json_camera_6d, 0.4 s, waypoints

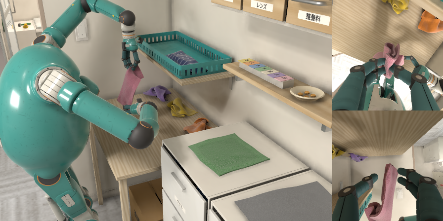R -157 -15 1667, -37 -5 93, -92 19 -35, 43, tips 0 -30 146, 12 30 147, -12 30 147. L -164 -207 1674, 5 90 44, 71 28 -65, 3, tips 0 10 144, 12 -11 146, -12 -9 146. Base. Camera 868, -3 -90 -43
{"right": {"position": [-0.157, -0.015, 1.667], "rotation": [0.153, 0.981, 0.118, -0.918, 0.185, -0.350], "gripper": 0.043, "thumb": [0.000, -0.030, 0.146], "index": [0.012, 0.030, 0.147], "middle": [-0.012, 0.030, 0.147]}, "left": {"position": [-0.164, -0.207, 1.674], "rotation": [0.703, -0.340, 0.624, 0.709, 0.279, -0.647], "gripper": 0.003, "thumb": [0.000, 0.010, 0.144], "index": [0.012, -0.011, 0.146], "middle": [-0.012, -0.009, 0.146]}, "base": [0.000, 0.000, 0.000]}

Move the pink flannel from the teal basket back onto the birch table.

{"right": {"position": [-0.169, -0.018, 1.689], "rotation": [0.149, 0.982, 0.117, -0.921, 0.181, -0.345], "gripper": 0.033, "thumb": [0.000, -0.025, 0.145], "index": [0.012, 0.024, 0.146], "middle": [-0.012, 0.025, 0.146]}, "left": {"position": [-0.164, -0.207, 1.674], "rotation": [0.704, -0.340, 0.624, 0.709, 0.279, -0.648], "gripper": 0.000, "thumb": [0.000, -0.001, 0.139], "index": [0.012, 0.001, 0.142], "middle": [-0.012, 0.001, 0.142]}, "base": [0.000, 0.000, 0.000]}
